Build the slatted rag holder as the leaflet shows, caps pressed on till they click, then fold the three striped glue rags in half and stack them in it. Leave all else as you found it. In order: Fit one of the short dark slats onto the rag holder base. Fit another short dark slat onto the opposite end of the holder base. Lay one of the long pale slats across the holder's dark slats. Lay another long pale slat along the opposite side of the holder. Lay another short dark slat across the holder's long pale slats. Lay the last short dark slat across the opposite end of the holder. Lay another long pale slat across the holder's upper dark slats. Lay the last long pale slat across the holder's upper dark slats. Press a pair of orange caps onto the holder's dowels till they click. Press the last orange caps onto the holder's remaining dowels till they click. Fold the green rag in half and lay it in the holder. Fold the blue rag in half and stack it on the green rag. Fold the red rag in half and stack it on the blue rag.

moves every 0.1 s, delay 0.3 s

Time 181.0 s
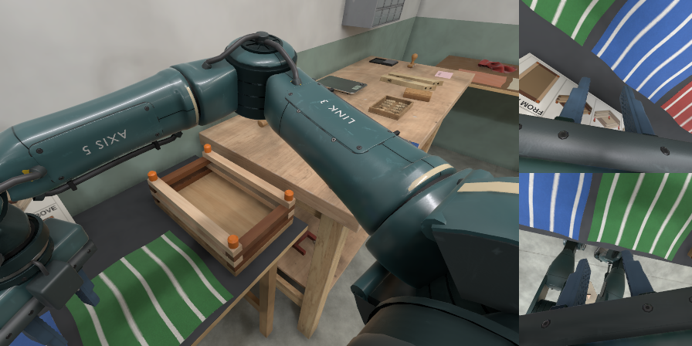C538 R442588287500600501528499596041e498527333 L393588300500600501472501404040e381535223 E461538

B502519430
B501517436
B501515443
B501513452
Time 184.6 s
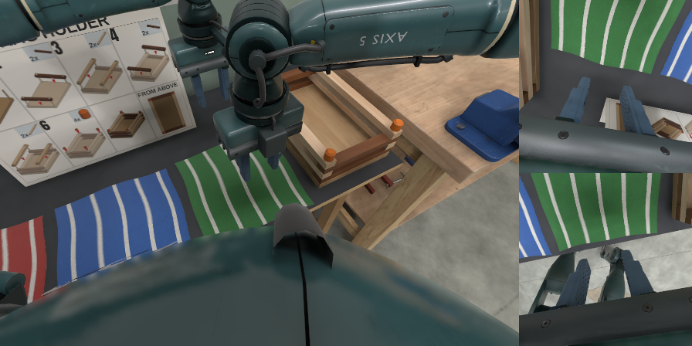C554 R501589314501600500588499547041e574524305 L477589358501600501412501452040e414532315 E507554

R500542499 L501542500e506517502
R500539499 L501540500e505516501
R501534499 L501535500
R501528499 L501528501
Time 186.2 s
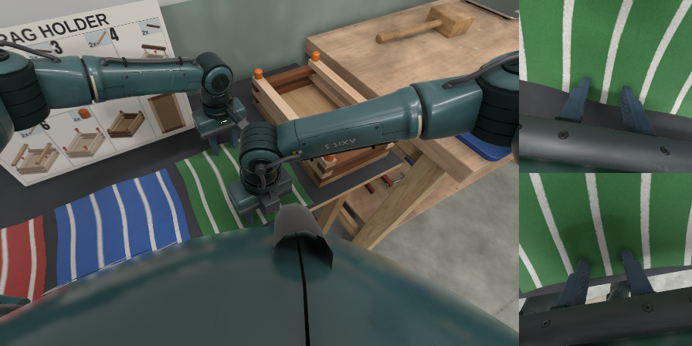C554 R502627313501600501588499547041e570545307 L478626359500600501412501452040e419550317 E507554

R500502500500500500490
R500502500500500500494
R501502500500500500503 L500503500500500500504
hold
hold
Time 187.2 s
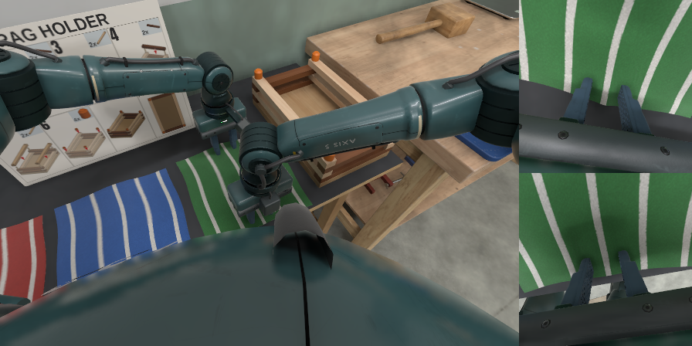C554 R502627313501600500588499547031e571545307 L478626359501600501412501453032e420550317 E507554

R500502500500500500494 L499503500500500500504
hold
hold
R500502500500500500495 L499503499499500500504
hold
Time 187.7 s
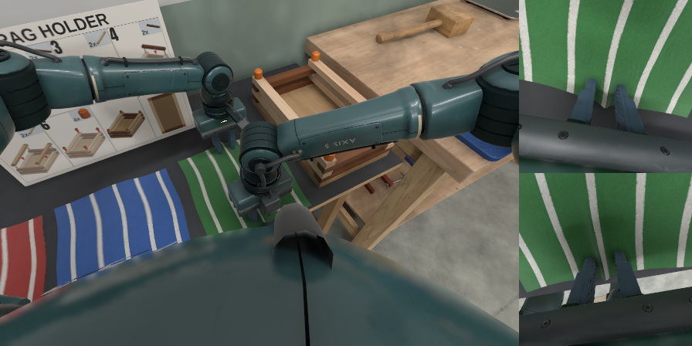C554 R502627313501600500588499547024e570545307 L478626359501600501412501453024e420550316 E507554

hold
R500502500500500500494 L499503500500500500505
hold
hold
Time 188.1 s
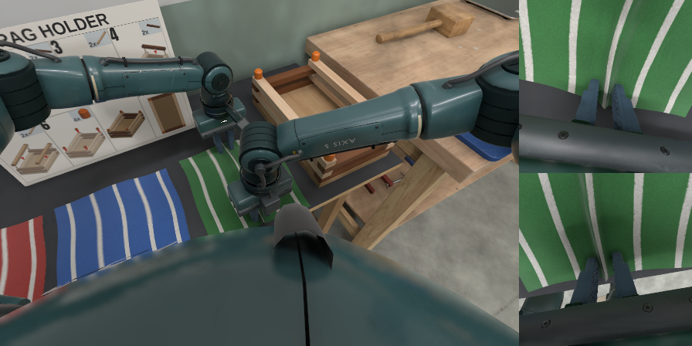C554 R502627313501600500588499547019e570545307 L478626359501600500412501453018e420550316 E507554

R500502500500500500493 L499503500499499500490
R500502500500500500493 L499503500499499501493
L499503499500500501500
R501502500500501500495 L499503499500500500495
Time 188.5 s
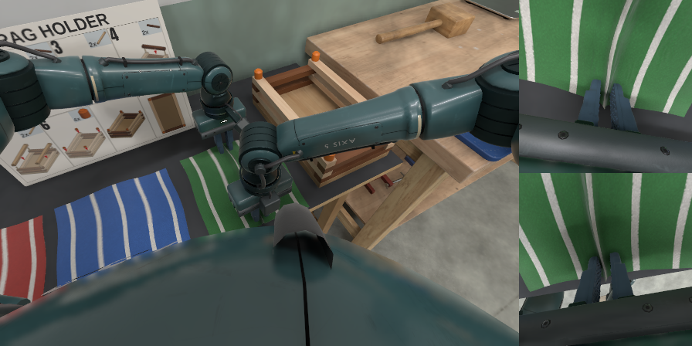C554 R502627313501600501588499548014e570545307 L478626359501600501412501453014e419550316 E507554

hold
hold
hold
hold
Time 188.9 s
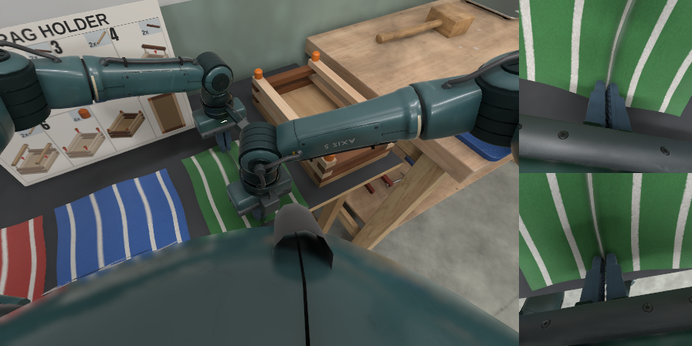C554 R502627312501600501588499548005e570545307 L478626359500600501412501453004e420550316 E507554

R502499500 L499500499
R502495500 L499495499
R501487500 L500487500
R500479500 L500480501
R500475500499499500500 L500476500
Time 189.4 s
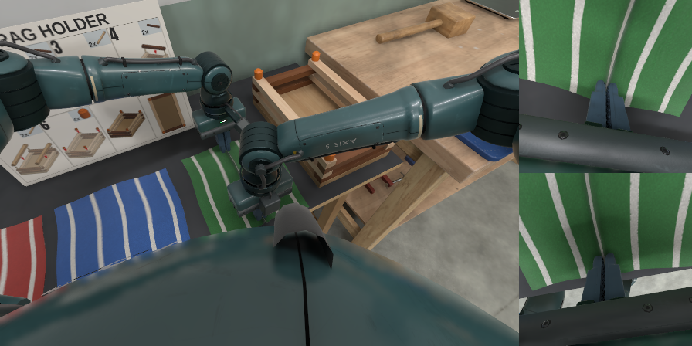C554 R502627312501600501588499547002e571545306 L478626359501600500412501452002e419550316 E507554

R500474500 L500474500e497484501
R500474500 L499473500
R500474500 L500474500
R500474500 L500474501
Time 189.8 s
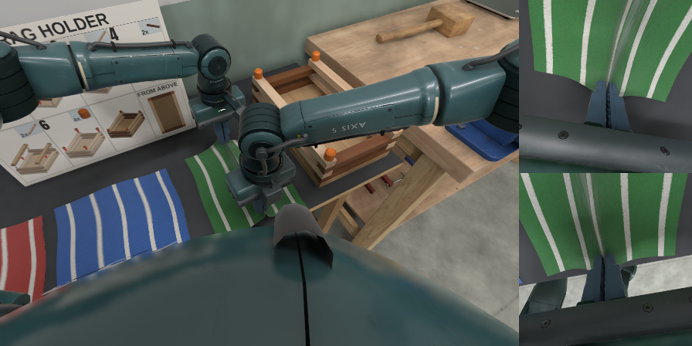C554 R502617312501600500588499548002e572541306 L478617359501600500412501452002e418547316 E507555

R500474500500500499500 L500474501
R500473500 L500474500
R500473500e502481498 L500473500
R501471500 L499471500
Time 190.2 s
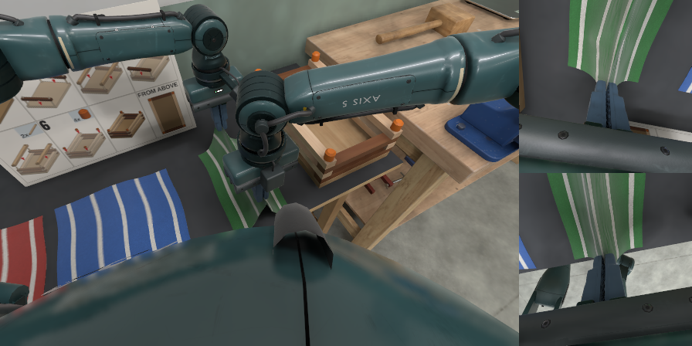C554 R502606313500600500588499547002e574534306 L478605359501600500412501452002e416541316 E507554

R501467500 L499467500e500483500
R500465500 L500465500e500480499
R500466500 L500466500
R501466501 L499466500
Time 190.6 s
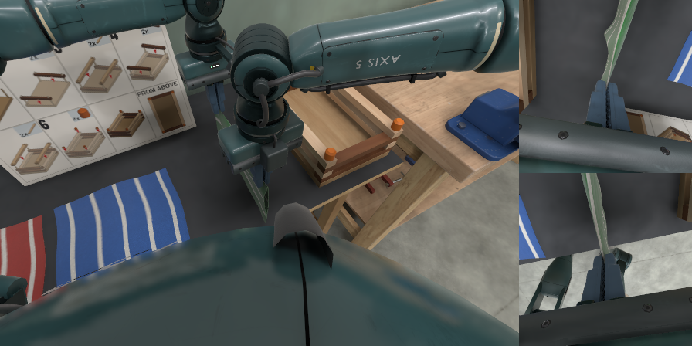C555 R502592313501600500588499547002e574526305 L478592359501600500412501452002e416536316 E507555

R501466501 L499465501
R500471500 L500470500
R500476500 L500476500
R500483500 L500484501
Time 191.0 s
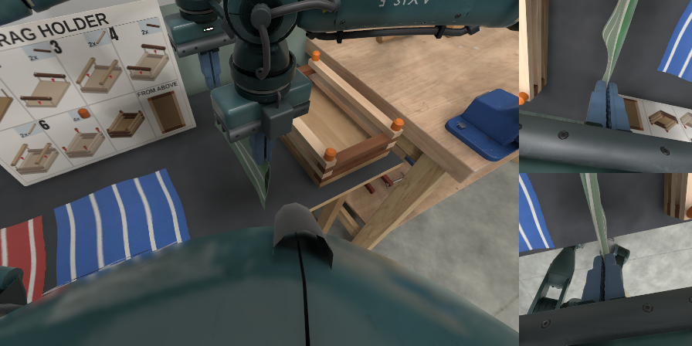C554 R502577313501600500588499547002e575518304 L478576359501600500412501452002e416528316 E507555

R500491500 L500491501
R500496500 L500496500
hold
L500500500
